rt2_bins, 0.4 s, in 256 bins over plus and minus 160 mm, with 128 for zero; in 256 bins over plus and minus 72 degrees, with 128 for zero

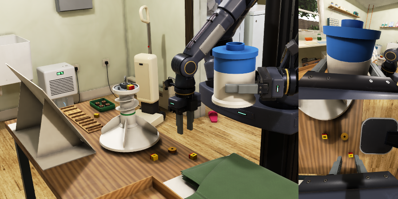R 394 4 850, 0 -1 -100, -99 -11 0, 36. L 461 270 1091, 73 -68 0, -68 -73 0, 98. Base. Camera 1086 877 1356, -50 -80 -34, -83 55 -5

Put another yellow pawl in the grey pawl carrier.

0 120 148 76 128 129 129 171 128 128 128 128 128 128 51 128 128 128
